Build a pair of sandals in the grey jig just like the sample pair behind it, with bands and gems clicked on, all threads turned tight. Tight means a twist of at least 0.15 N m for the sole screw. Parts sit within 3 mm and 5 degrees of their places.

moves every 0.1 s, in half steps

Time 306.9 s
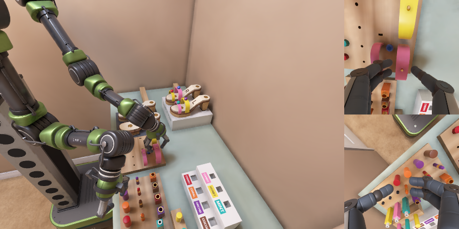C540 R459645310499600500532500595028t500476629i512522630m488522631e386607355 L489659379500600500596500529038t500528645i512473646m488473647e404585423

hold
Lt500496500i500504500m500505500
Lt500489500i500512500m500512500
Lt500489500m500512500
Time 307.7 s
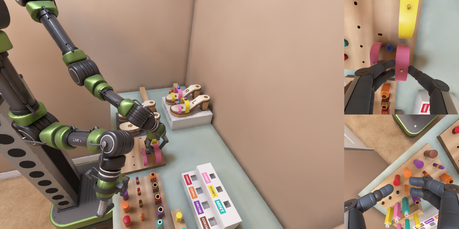C540 R459645310499600501532500595028t500476629i512522630m488522631e386607355 L489659379500600500596500529022t500520645i512480646m488481647e404585423

Li500512496
Li500513496m500514495
hold
hold
L498486500
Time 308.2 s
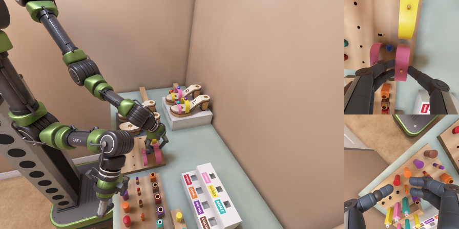C540 R459645310499600501532500595028t500476629i512522630m488522631e386607355 L489659379500600500596500529021t500519644i512481646m488481646e404585423

L498470500
L498446502
L496428506
L490404516
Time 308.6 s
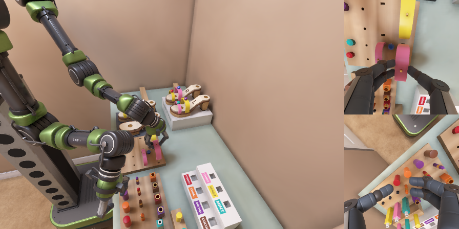C540 R459645310499600501532500595028t500476629i512522630m488522631e386607355 L489651379500600500596500529021t500519644i512481646m488481646e403586424

L482386528
L468386552
L454396574
L441426598
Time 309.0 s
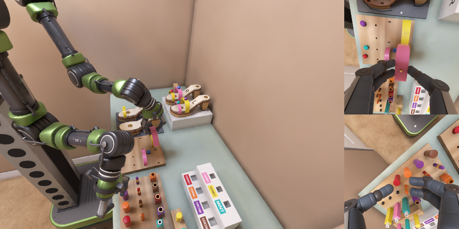C540 R459645310499600501532500595028t500476629i512522630m488522631e386607355 L484633387501600500596499529021t500519644i512481646m488481646e398591429

L431452614500498500500
L425476622
L423492628
L423498628
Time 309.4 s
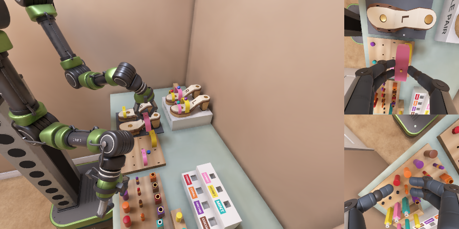C540 R459645310499600501532500595028t500476629i512522630m488522631e386607355 L472628406501600499595499530021t500519644i512481646m488481646e386600441

L423502628
L423502628
L425504628
L425504628
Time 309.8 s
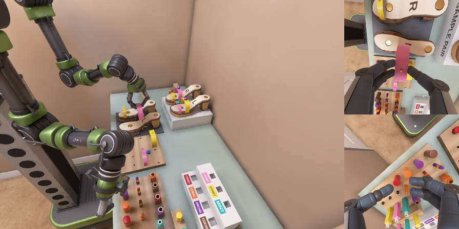C540 R459645310499600501532500595028t500476629i512522630m488522631e386607355 L460628427501600499595499530021t500519644i512481646m488481646e372605452

L425504628
L423508626
L425518622
L431542614
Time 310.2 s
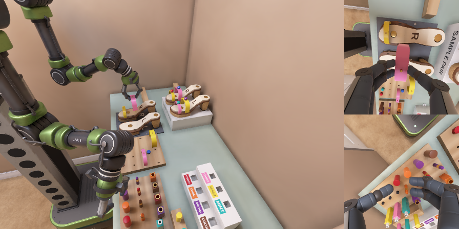C540 R459645310500600501532500595028t500476629i512522630m488522631e386607355 L449630447501600499595499530021t500519644i512481646m488481646e356607459

L439568602
L452592578
L466602552
L480590528
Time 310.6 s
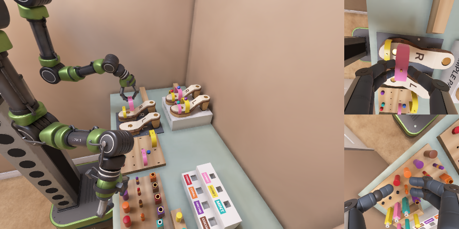C540 R459645310500600500532500595028t500476629i512522630m488522631e386607355 L441643459501600500595500530021t500519644i512481646m488481646e341606461

L490570512
L496540504500500500500
hold
hold
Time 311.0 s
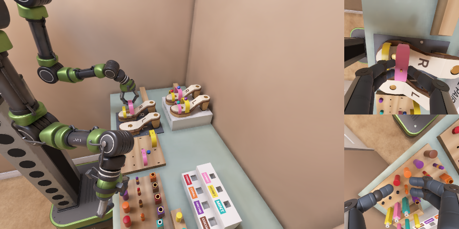C540 R459645310500600500532500595028t500476629i512522630m488522631e386607355 L441650460500600500595500530021t500519644i512481646m488481646e338605461

L500504500
hold
hold
L502510500500500504500
L504518498500502508500
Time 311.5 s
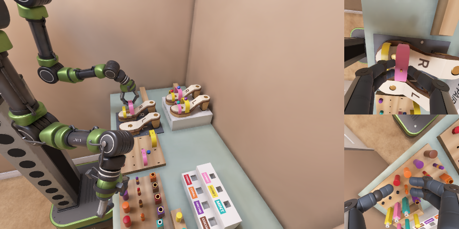C540 R459645310500600500532500595028t500476629i512522630m488522631e386607355 L441651460499600500595501530021t500519644i512481646m488481646e339606461

L504522498500502510500
L502522500
L500520500
L498518500
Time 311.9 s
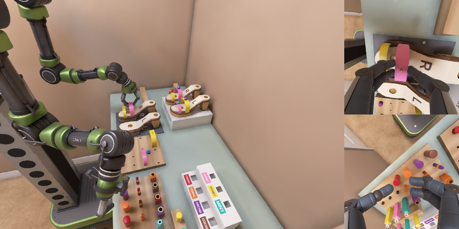C540 R459645310500600500532500595028t500476629i512522630m488522631e386607355 L441654460495600500596504529021t500519644i512481646m488481646e341606460

Lt500487496
hold
L500504500
hold
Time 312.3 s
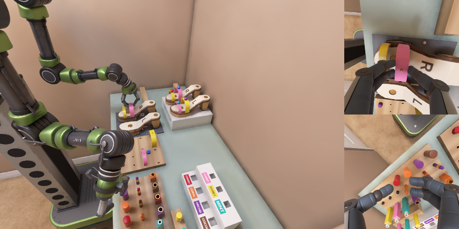C540 R459645310500600500532500595028t500476629i512522630m488522631e386607355 L441655460496600500596504529021t500519645i512481646m488482646e341606460

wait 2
Lt500493498i500507498m500507498
Lt500501500i500501500m500501500
Lt500502500i500499500m500499500
Lt500502500i500497500m500497500
Lt500503500i500496500m500496500
Lt500503500
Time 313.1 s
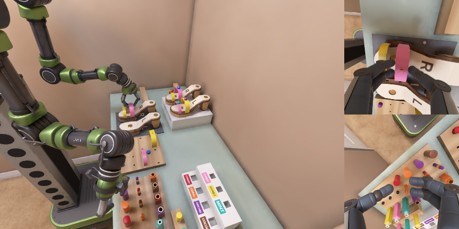C540 R459645310500600500532500595028t500476629i512522630m488522631e386607355 L441655460496600500596504529028t500523645i512477647m488478647e341606460

Lm500497500
Lt500502500i500498500
L498498500500500498500
L498490500
L496484500500500496500t500501501
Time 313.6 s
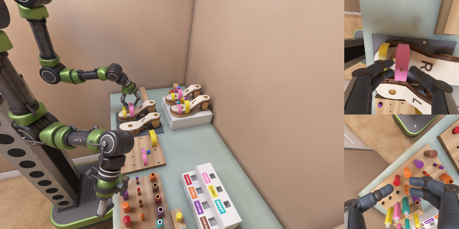C540 R459645310500600500532500595028t500476629i512522630m488522631e386607355 L441655460496600500596504529033t500525645i512475647m488476647e341606460

L496480500500500492500
L496486500
L496492500
hold
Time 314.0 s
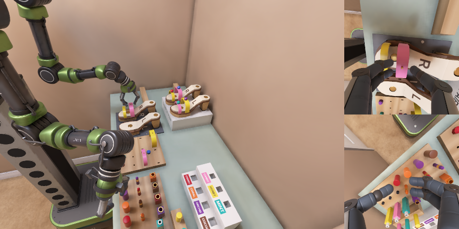C540 R459645310500600500532500595028t500476629i512522630m488522631e386607355 L441652460499600500596501529034t500526646i512475647m488476647e339606461

L498500500
Lt500494500i500505500m500505500
hold
Lt500494500i500505500m500505500
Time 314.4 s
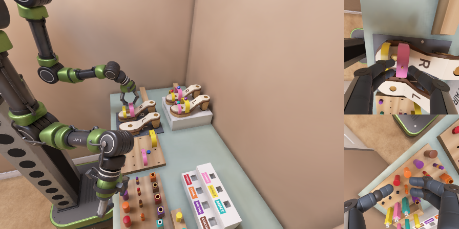C540 R459645310500600500532500595028t500476629i512522630m488522631e386607355 L441652460500600500596500529025t500521646i512479647m488479647e339606461

Lt500494500i500505500m500506500
Lt500494500i500505500m500506500
Lt500494500i500505500m500506500
Lt500494500i500505500m500506500
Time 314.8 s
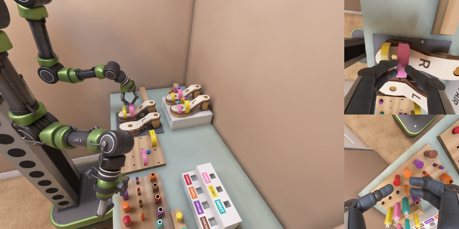C540 R459645310500600500532500595028t500476629i512522630m488522631e386607355 L441652460500600500596501529012t500514646i512485647m488486647e339606461

Li500505500m500505500
Lt500498500i500501500m500501500
Lt500491496i500505498m500507497
Lt500484492i500509495m500512494
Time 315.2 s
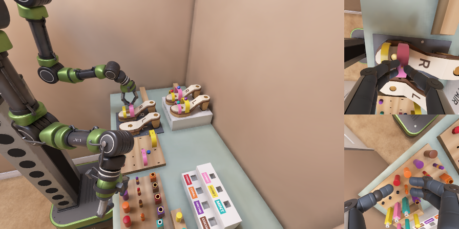C540 R459645310500600500532500595028t500476629i512522630m488522631e386607355 L441651460500600500596500529008t500512646i512489646m488486647e339606461

Li500509496
L498506500t500486493i500505498m500513495
L498512500t500483492i500504499m500516494
L498518500t500482491i500503499m500517493
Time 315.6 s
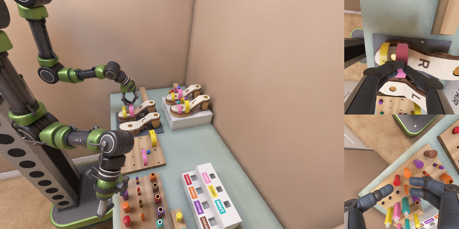C540 R459645310500600500532500595028t500476629i512522630m488522631e386607355 L441652460500600500596500529003t500511645i512497642m488485647e339606461

L498522500t500483491
L496526498
L496530498
L496530498t500480489i500504498m500522492
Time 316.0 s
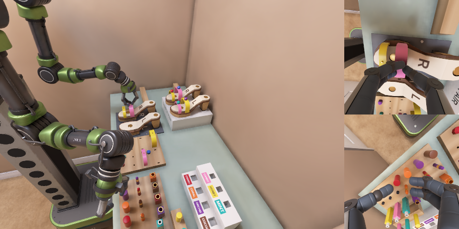C540 R459645310500600500532500595028t500476629i512522630m488522631e386607355 L441652460500600499596500529002t500510644i512498642m488483646e339605461

Lt500477487i500506497m500525490
L494528498t500474485i500508496m500527489
Lt500473484
L494528498502500500500t500474484
hold
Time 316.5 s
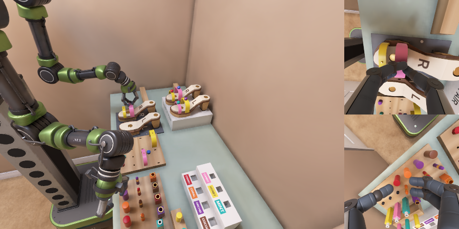C540 R459645310500600500532500595028t500476629i512522630m488522631e385607355 L442652460500600499596500529000t500510644i512503640m488483646e339606460

hold
hold
L494520498
L494514498t500481490i500499500m500522493
L494508498t500495497i500489504m500510497
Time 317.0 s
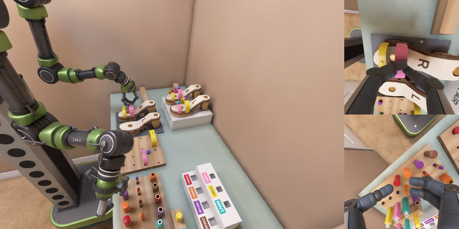C540 R459645310500600500532500595028t500476629i512522630m488522631e386607355 L441652460501600499596500528000t500510644i512502640m488483646e339606461

L494504498t500506501i500482506m500501500
Lt500508502i500484506m500500501
L498500498t500508502i500490503
L500490498t500506501i500492502m500498501
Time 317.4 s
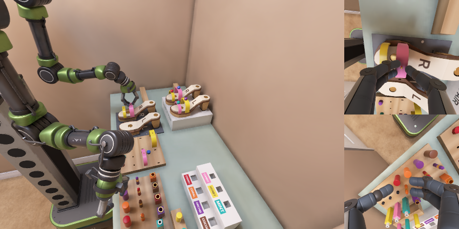C540 R459645310500600500532500595028t500476629i512522630m488522631e386607355 L441652460500600500596500529014t500517646i512489645m488484646e338606461

L500480496t500501500i500492502
L508476478i500495502
L516480456t500503500i500495501m500495500
L528488426t500505500i500495500m500494500
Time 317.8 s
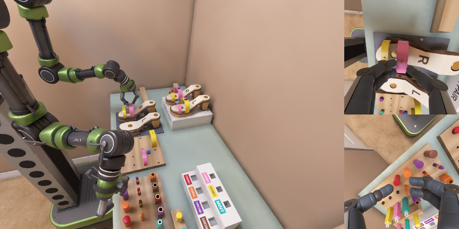C540 R459645310500600500532500595028t500476629i512522630m488522631e386607355 L442649457500600500596500529021t500519646i512481647m488482647e340606461

L537496402
L543502384
L547506374
L547508370
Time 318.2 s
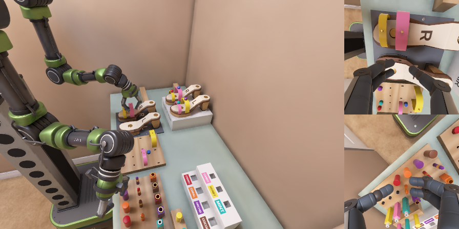C540 R459645310500600500532500595028t500476629i512522630m488522631e386607355 L448649440500600500596500529029t500524646i512477647m488477647e350607461

L549508368
L547508368
L549508370498498500500
L547510370
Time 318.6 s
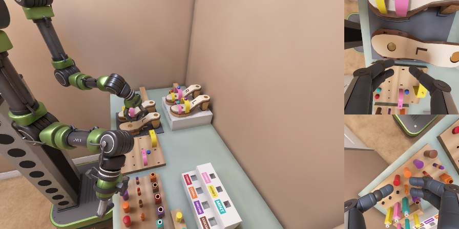C540 R459645310500600500532500595028t500476629i512522630m488522631e386607355 L456650419500600501596500529030t500524646i512477647m488477647e364606454

L547510370
L547508370
L547508370
L547510370
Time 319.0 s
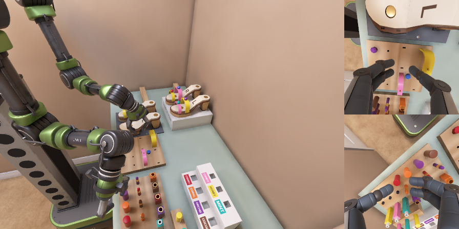C540 R459645310500600500532500595028t500476629i512522630m488522631e386607355 L464651398500600500596500530030t500524646i512477647m488477647e378603443

L545512372
L541514384
L535516402
L524520432
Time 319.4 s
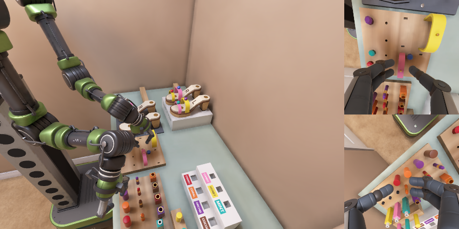C540 R459645310500600500532500595028t500476629i512522630m488522631e386607355 L472653379500600500596500530030t500524646i512477647m488477647e389595430

L514522460
L506516482
hold
hold
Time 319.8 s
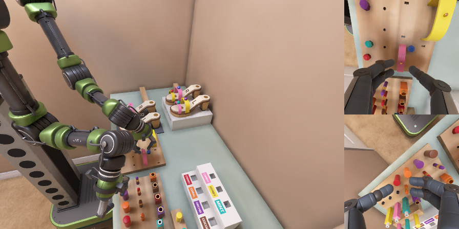C540 R459645310499600500532500595028t500476629i512522630m488522631e386607355 L474656374500600500596500530030t500524646i512477647m488477647e393592426

hold
hold
L496514502
L494524502
L492538502
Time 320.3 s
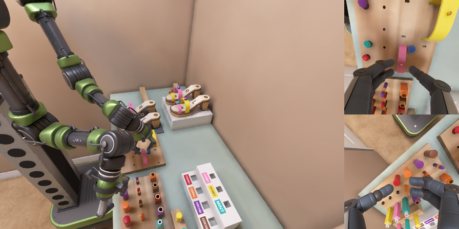C540 R459645310499600501532500595028t500476629i512522630m488522631e386607355 L473658374500600500596500530030t500524646i512477647m488477647e393592426

L494542500
L496540500
L498530500
hold
